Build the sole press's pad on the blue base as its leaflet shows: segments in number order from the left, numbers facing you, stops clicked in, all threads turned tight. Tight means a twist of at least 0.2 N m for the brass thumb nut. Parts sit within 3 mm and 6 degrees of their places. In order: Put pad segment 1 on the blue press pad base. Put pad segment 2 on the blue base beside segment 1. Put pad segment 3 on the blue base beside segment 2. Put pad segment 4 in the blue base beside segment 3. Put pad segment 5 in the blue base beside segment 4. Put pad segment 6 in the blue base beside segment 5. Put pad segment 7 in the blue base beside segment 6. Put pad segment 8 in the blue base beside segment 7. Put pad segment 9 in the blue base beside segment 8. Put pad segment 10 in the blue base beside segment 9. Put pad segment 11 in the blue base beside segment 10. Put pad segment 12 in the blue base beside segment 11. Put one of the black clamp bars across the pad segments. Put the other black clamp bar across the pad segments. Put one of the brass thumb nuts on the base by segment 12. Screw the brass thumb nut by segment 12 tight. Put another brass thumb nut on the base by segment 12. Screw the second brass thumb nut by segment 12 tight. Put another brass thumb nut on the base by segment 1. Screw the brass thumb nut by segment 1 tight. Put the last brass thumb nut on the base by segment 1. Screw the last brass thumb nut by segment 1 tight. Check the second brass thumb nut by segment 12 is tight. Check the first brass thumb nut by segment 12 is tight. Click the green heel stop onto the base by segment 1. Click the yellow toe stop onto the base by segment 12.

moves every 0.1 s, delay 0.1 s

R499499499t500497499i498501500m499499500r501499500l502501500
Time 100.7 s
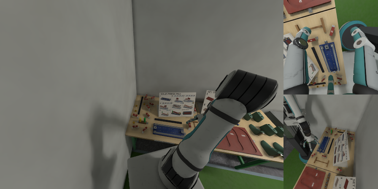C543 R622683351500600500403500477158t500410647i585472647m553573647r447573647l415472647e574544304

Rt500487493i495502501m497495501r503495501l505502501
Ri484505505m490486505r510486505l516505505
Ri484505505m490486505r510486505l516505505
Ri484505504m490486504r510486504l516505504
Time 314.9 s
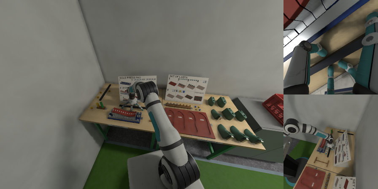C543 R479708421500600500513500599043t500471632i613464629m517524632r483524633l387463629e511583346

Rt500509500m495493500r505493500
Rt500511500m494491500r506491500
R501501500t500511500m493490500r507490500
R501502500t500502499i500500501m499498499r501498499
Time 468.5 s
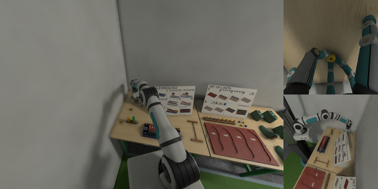C543 R486704442500600500406500467019t500484646i607465634m511515646r490514646l392465633e516599354

Rt500515491i494502504m491488492r509488492l506502505
Ri494502504l506502504
Ri493502504l506502504
Ri493502504l506502504
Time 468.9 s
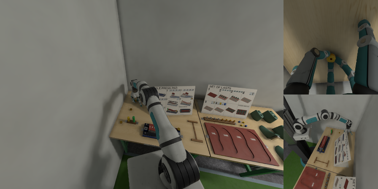C543 R486704442500600500406500467019t500484646i600468639m511515646r490514646l399467639e516599354

Ri493502504l506502504
Ri508497493l495499495
Ri511496492l494498495
Ri512496492l492498494
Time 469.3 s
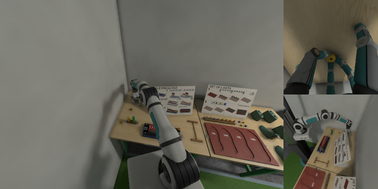C543 R486704442500600500406500467019t500484646i595469642m511515646r490514646l405469642e516599354

Ri511497491l489496491
Rl489497491
hold
hold
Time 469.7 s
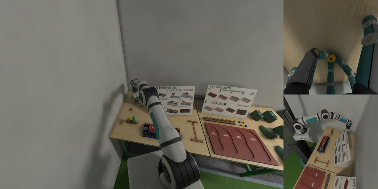C543 R486704442500600500406500467019t500484646i609465631m511515646r490514646l393465633e516599354

hold
hold
hold
R501488499
R503476499
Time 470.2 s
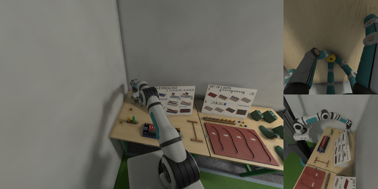C543 R486704442500600500406500467019t500484646i610465631m511515646r490514646l389464630e516599354

R510469497
R518470496
R527475495
R532481494
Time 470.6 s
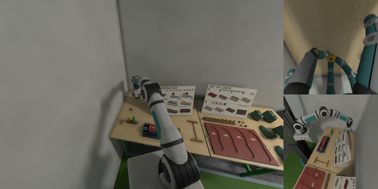C543 R491691441500600501406500466019t500484646i610465631m511515646r490514646l389464630e518589351

R526491494
R516500496
R508503497
R503500499
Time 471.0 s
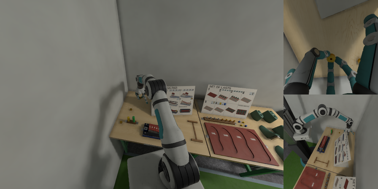C543 R500689439500600500406500467019t500484646i610465631m511515646r490514646l389464630e523582350

hold
hold
hold
B497506500
B491516500
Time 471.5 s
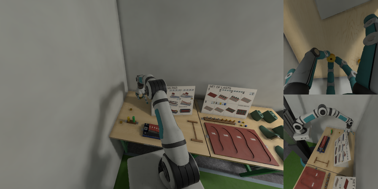C543 R501689439500600500406500467019t500484646i610465631m511515646r490514646l389464630e523582350

B485526500
B480534500
B477541500
B475544500
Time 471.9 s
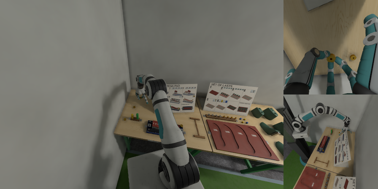C543 R500689439500600500406500467019t500484646i610465631m511515646r490514646l389464630e525582351

B475544500
B476541500
B479536500
B484528501
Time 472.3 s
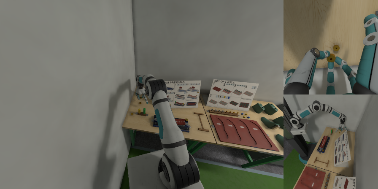C543 R501689439500600500406500467019t500484646i610465631m511515646r490514646l389464630e525582352

B489519501
hold
hold
hold
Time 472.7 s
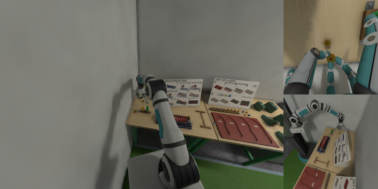C543 R501689440500600500406500467019t500484646i610465631m511515646r490514646l389464630e524582351

hold
hold
hold
hold
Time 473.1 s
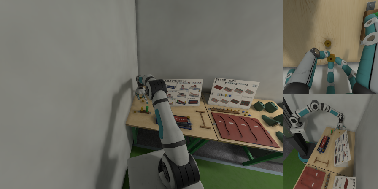C543 R501689439500600500406500467019t500484646i610465631m511515646r490514646l389464630e523582350

hold
R502488498
R506476496
R516470489500499500500
R527473481
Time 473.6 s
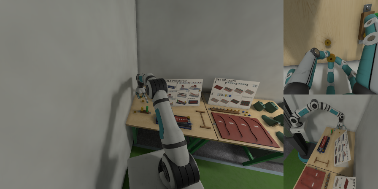C543 R502684439500600500406500467019t500484646i610465631m511515646r490514646l389464630e524579348

R538480474500499500500
R546488468500498500500
R550494466
R550498465499498500500
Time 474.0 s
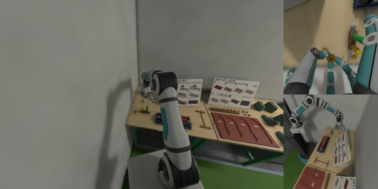C543 R517676428500600501407500464019t500484646i610465631m511515646r490514646l389464630e532563339

R550500465499498500500
R550500466499498500500
R550500466500497499500
R549500465500497499500
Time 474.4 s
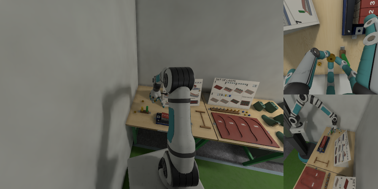C543 R539676413499600500408500462019t500484646i610465631m511515646r490514646l389464630e541553330

R549500465499498500500
R549500466499498500500
R549501465500497499500
R550501465500497499500
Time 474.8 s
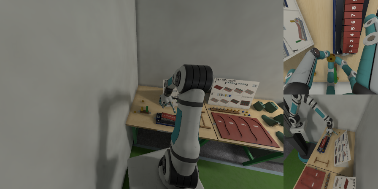C543 R560676398499600500409499458019t500484646i610465631m511515646r490514646l389464630e549547322

R550500465
R549500466499498500500
R549500466499497500500
R549501466500498499500
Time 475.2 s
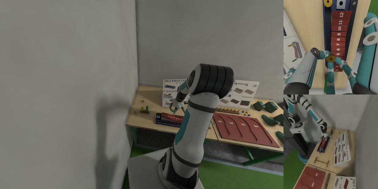C543 R582677383499600500411499455019t500484646i610465631m511515646r490514646l389464630e557544314

R549504466500498499500
R546509466
R539516472499499499500
R529521479
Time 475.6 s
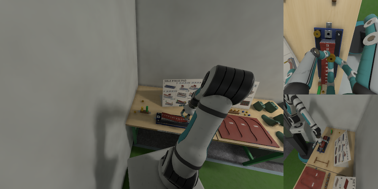C543 R603679369499600500412499452019t500484646i610465631m511515646r490514646l389464630e566543309

R517521488500499499500
R507517495
R502509498
hold
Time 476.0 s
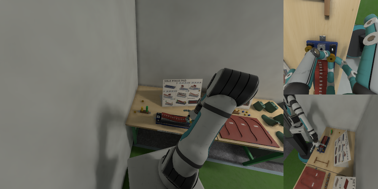C543 R612688363500600500413500451019t500484646i610465631m511515646r490514646l389464630e572547311

hold
hold
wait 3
R498500499
hold
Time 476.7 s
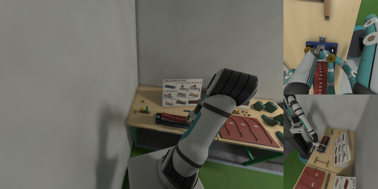C543 R612689363500600500413500451019t500484646i610465631m511515646r490514646l389464630e573547312

hold
hold
R500504497
R501508495
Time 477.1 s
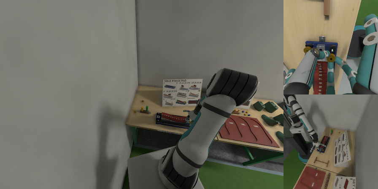C543 R612689363500600500413500451019t500484646i610465631m511515646r490514646l389464630e572547312

R501509496
R500506498
R500503499
hold
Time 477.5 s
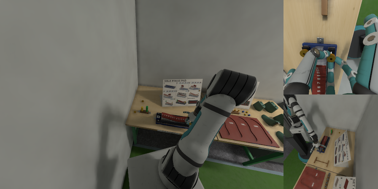C543 R612693361500600500413500451019t500484646i610465631m511515646r490514646l389464630e574548313

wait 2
R499500499
R499503499
R500504499
R500504499
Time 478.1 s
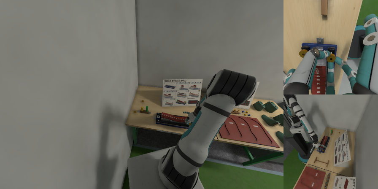C543 R612694361500600500413500451019t500484645i610465631m511515646r490514646l389464630e575549314

R500499499
hold
hold
hold
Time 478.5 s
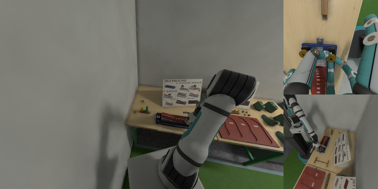C543 R612694361500600500413500451019t500484645i610465631m511515646r489514646l389464630e575549314

hold
hold
R500501499
hold
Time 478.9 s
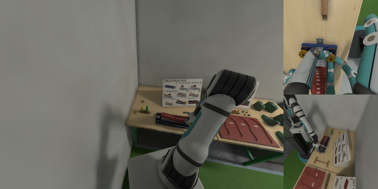C543 R612694361500600500413500451019t500484645i610465631m511515646r489514646l389464630e575549314

R500501500
R499500501
hold
R498499500
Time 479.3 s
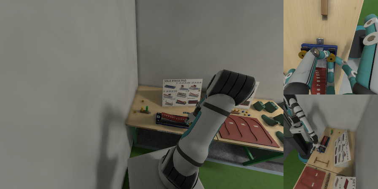C543 R612694362500600500413500451019t500484645i610465631m511515646r490514646l389464630e575550314

R497499500
R497499499
R498499498
R499499497
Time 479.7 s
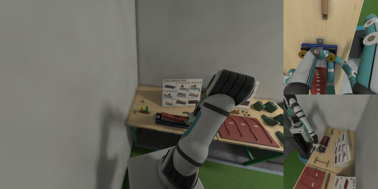C543 R612694362500600500413500451019t500483646i610465631m512514646r490514646l389464630e574549314

hold
R500499498
R500499499
R500499500
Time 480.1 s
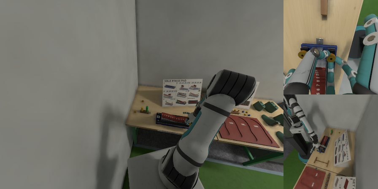C543 R612694361500600500413500451019t500483646i610465631m511515646r490514646l389464630e575549314

R500500500
R499501500
R499502499
R499502499
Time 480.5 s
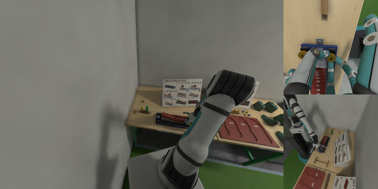C543 R612695361500600500413500451019t500483646i610465631m511515646r490514646l389464630e575550315

hold
R498501499
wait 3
Rt500491498m504506500r496506500
hold
Rt500490498m504506500r496506500
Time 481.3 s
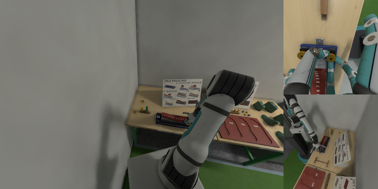C543 R612696361500600500413500451023t500480644i610465631m512515645r489515645l389464630e575550315

Rt500486500m504506499r496506499
Rt500491502m505508500r495507500
Rt500496503m504507501r494508501
Rm503504502r496506502
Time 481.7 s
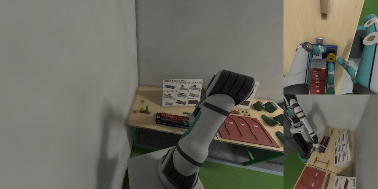C543 R612696361500600500413500451045t500466645i610465631m518524645r484522645l389464630e575550315

hold
Rr499501501
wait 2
R500491499
R500483499
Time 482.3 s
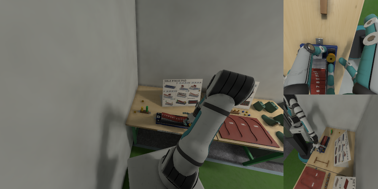C543 R612696361500600500413500451050t500467647i610465631m520526646r481527647l389464630e575550315

R500481499
R500485499
R500491500
hold
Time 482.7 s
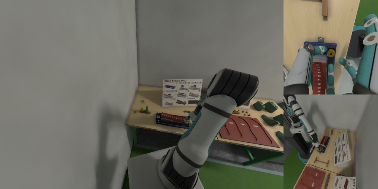C543 R612689361500600500413500451050t500468647i610465631m520526646r481527647l389464630e573547311

hold
R499499499
Rt500508500i502499499m505508500r494508500
Rm509514503r490513503
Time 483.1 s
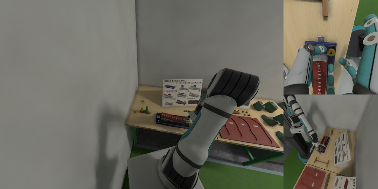C543 R612688361500600500413500451050t500468647i610465631m520526646r481527647l389464630e572546311

Rm509514503r490513503
Rm510513502r490513502
Rm510514501r490514501
Rm510514500r490514500
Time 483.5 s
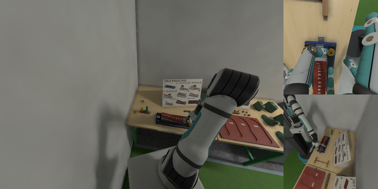C543 R612688361500600500413500451069t500475646i612464630m530542649r469542650l389464630e572546311

Rm510514499r490514499
Rm510514498r490514498
Rm510514497r490514497
Rm510514496r490514496
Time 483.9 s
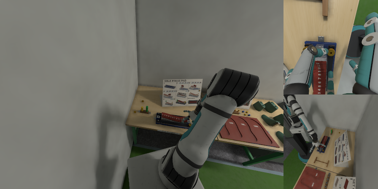C543 R612688361500600500413500451097t500475647i612464630m542559649r457559649l389464630e572546311

Rm510513495r490514495
Rm510513494r490513494
Rm510513493r491513493
R500499499500501500500m509513492r491513492
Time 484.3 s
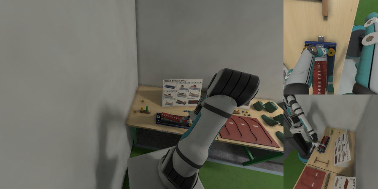C543 R612688361500600500413500451123t500475647i612464630m554574643r445575643l389464630e572546311

R500494499501507501500m509513491r491513491
R501487499502516501500m507510493r493510492
R502483499502525502500m505507495r494508494
R504483499503533503500m503505497r496505496
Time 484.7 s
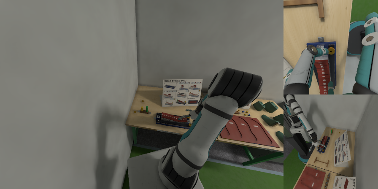C543 R612685361499600502406500466146t500476646i612464630m564588634r436588634l389464630e571545309

R508488500503535503500m503504497r497504497
R510497500503535504500t500502499m503504497r497504497
R509506501503537505500m503503497
R506513500502539506500t500503498
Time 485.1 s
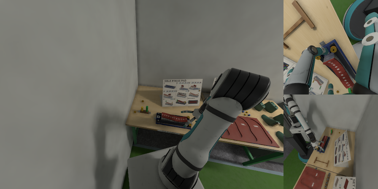C543 R616681362496600508402494520154t500476646i612464630m567593631r432594630l389464630e572544306

R503516499502539506500
R502517499502538506500
R501517499502534507500t500501499
R500515499501528506500
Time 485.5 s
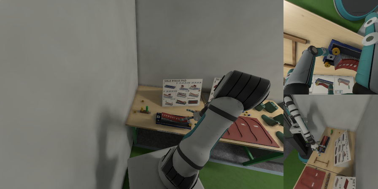C543 R617689362493599514431485571154t500479644i612464630m568593630r431595629l389464630e577547308

R500513499501520504500
R499510499501513503500
R500505499500507502500
R500500499500502500500
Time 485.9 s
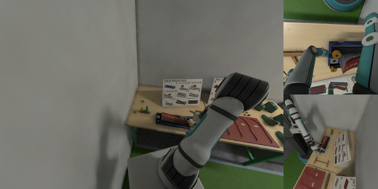C543 R617694362491598517454480587154t500479644i612464630m568593630r431595629l389464630e580550310

hold
hold
hold
R489498505
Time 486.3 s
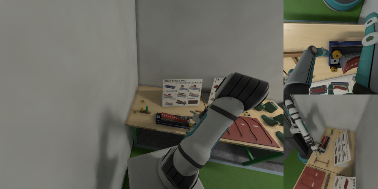C543 R617694362491598517455480587154t500479644i612464630m568593630r431595629l389464630e580550310

R479497508
R479497504
R481499497t500506496
R480501497t500514493
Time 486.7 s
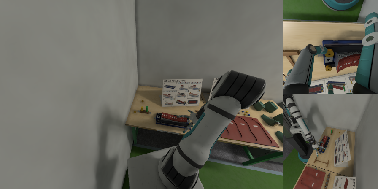C543 R611693364491598517454481587158t500471647i612464630m568593630r431595629l389464630e577548311

R483500499t500519491
R498499490t500522489
R515500481t500515491
R528500493t500497502
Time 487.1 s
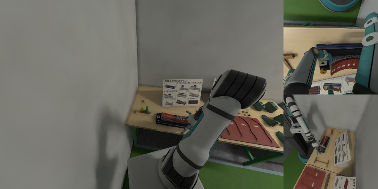C543 R608694360491598517455481587145t500492637i612464630m568593630r431595629l389464630e575547309

R530499512t500488507
R509500517t500486509
R486500512t500490506
R479499503
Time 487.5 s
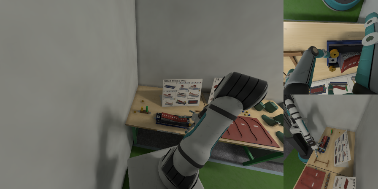C543 R614694364491598517455480587152t500482643i612464630m568593630r431595629l389464630e579549310

R479500496t500501499
R478501497t500511494
R482500499t500515493
R498499489t500519491
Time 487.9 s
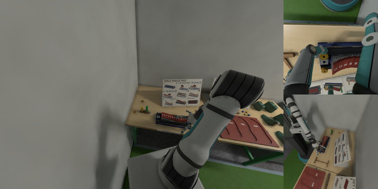C543 R607694363491598517455481587156t500475645i612464630m568593630r431595629l389464630e576547311

R514499480t500517491
R527499493t500502499
R530499512t500492504
R509500517t500488506
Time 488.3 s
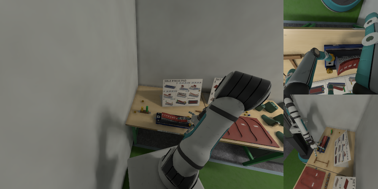C543 R614693360491598518455480587146t500491638i612464630m568593630r431595629l389464630e578547308

R486500512t500491505
R478499504t500495503
R478500496
R477502496t500511495
